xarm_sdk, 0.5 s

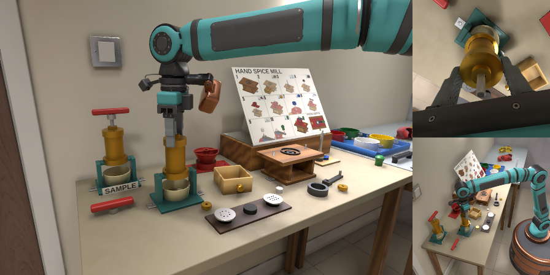R 440 654 175, 0 0 -100, 96 -28 0, 59. Camera -158 638 344, 96 -10 -27, -10 -99 1
arm.set_servo_cartesian([439.8, 653.9, 174.5, -179.8, -0.1, 73.7])
arm.set_gripper_position(453)

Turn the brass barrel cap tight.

arm.set_servo_cartesian([440.0, 654.2, 176.0, -179.7, 0.0, 72.1])
arm.set_gripper_position(569)
